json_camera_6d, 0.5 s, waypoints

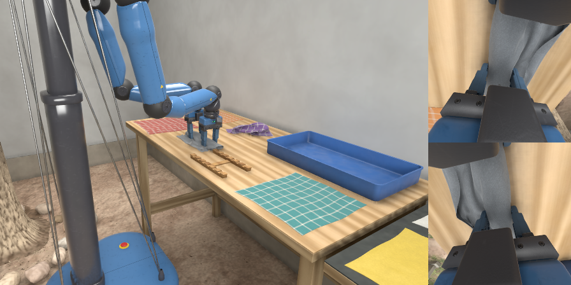R -22 -2 1428, -7 92 39, 84 -16 52, 48. L -87 -36 1524, 3 96 26, -84 16 -52, 49. Base. Camera 478, 1 -95 -32
{"right": {"position": [-0.022, -0.002, 1.428], "rotation": [-0.541, -0.361, 0.760, 0.839, -0.161, 0.520], "gripper": 0.048}, "left": {"position": [-0.087, -0.036, 1.524], "rotation": [0.541, 0.206, -0.816, -0.841, 0.164, -0.516], "gripper": 0.049}, "base": [0.000, 0.000, 0.000]}

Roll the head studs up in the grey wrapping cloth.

{"right": {"position": [-0.021, -0.001, 1.427], "rotation": [-0.541, -0.361, 0.759, 0.838, -0.161, 0.521], "gripper": 0.039}, "left": {"position": [-0.088, -0.035, 1.524], "rotation": [0.540, 0.207, -0.816, -0.841, 0.164, -0.515], "gripper": 0.039}, "base": [0.000, 0.000, 0.000]}
